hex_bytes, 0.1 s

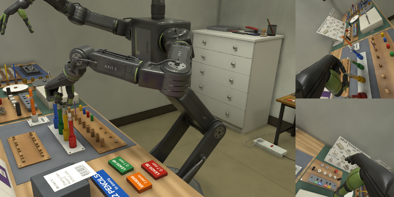R -579 150 1231, 0 100 0, -90 0 -44, 96, tips 15 -12 123, 21 106 124, 4 106 125, -13 107 122, -28 104 102. L -304 371 887, -8 100 -6, 89 4 -44, 0, tips 18 -35 106, 19 -53 108, 6 -43 70, -10 -41 63, -22 -39 57. Base. Camera 505, 0 36 93, 100 0 0

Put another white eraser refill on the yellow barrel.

8008008008008008000008008008008008008008008008008008008008008008007F880680B800800800FFF800800800800800800800800800800800800800800800800800800
